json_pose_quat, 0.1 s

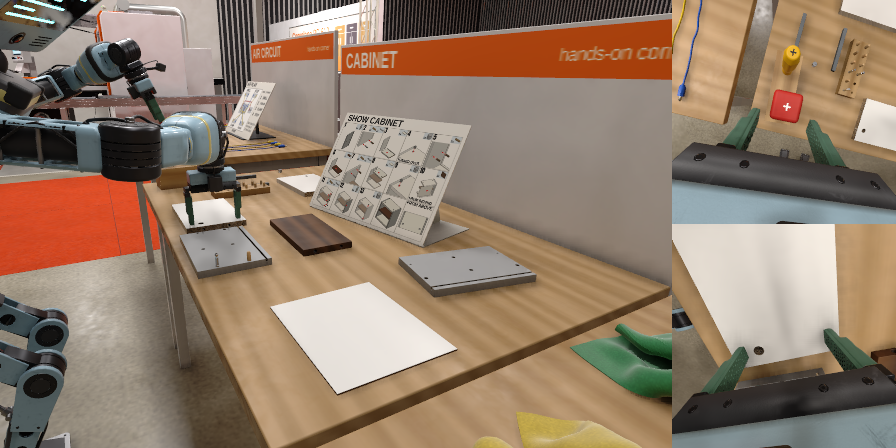R 558 -162 788, 0 1 -100, 100 -1 0, 106. L 511 320 997, 36 2 -93, 5 -100 0, 66. Base. Camera 323 -1229 1139, 46 83 -33, 88 -48 1
{"right": {"position": [0.558, -0.162, 0.788], "rotation": [0.003, -0.711, -0.703, -0.003], "gripper": 0.106}, "left": {"position": [0.511, 0.320, 0.997], "rotation": [0.004, -0.983, -0.023, -0.181], "gripper": 0.066}, "base": [0.000, 0.000, 0.000]}

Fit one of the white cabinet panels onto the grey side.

{"right": {"position": [0.557, -0.162, 0.777], "rotation": [0.005, -0.711, -0.703, -0.003]}, "left": {"position": [0.513, 0.320, 0.996], "rotation": [0.003, -0.983, -0.023, -0.181]}}
